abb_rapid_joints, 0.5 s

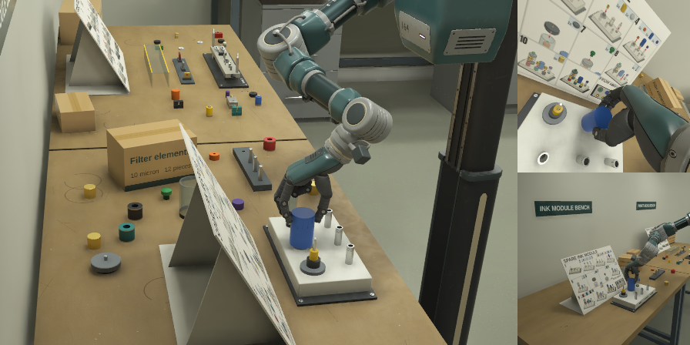R joints 61 -9 -101 90 -151 104 -60, 400 206 103, 0 1 -100, 95 -31 0, 38, tips 16 20 124, 24 74 125, 6 73 125, -10 43 56, -22 42 51. Torso joints 839. Base. Camera 891 1407 803, -28 -86 -43, -95 29 5
MoveAbsJ [61.3,-9.4,-101.0,90.1,-150.6,103.8,-60.4], vmax, fine, tool0;
g_MoveTo 38.1;
Set_thumb [15.6,20.1,124.0];
Set_index [23.8,73.7,125.4];
Set_middle [5.6,72.8,125.2];
Set_ring [-10.5,43.1,55.7];
Set_little [-22.2,41.8,50.7];
Set_torso [839.3];
Set_base [0.0,0.0,0.0];

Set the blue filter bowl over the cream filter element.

MoveAbsJ [57.9,-16.6,-96.5,77.5,-145.8,115.4,-44.4], vmax, fine, tool0;
g_MoveTo 24.0;
Set_thumb [15.4,25.1,123.1];
Set_index [23.8,70.7,124.4];
Set_middle [5.7,70.8,124.2];
Set_ring [-10.7,43.4,55.6];
Set_little [-21.8,41.8,50.6];
Set_torso [836.9];
